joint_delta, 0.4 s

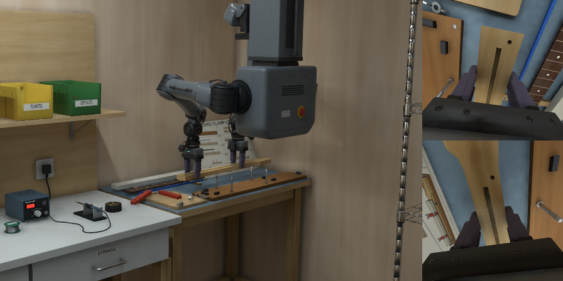R joints 97 48 -122 92 -63 4 41, 503 -339 981, 0 0 -100, -100 -4 0, 45. L joints 96 -1 -121 78 -61 12 83, 490 -21 982, 0 0 -100, 100 3 0, 54. Torso joints 776. Base. Camera -1530 1867 1588, 70 -70 -16, -70 -71 1

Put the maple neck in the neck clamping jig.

R567611505664440467555490 L549520544634474482582490 T501 B500500500
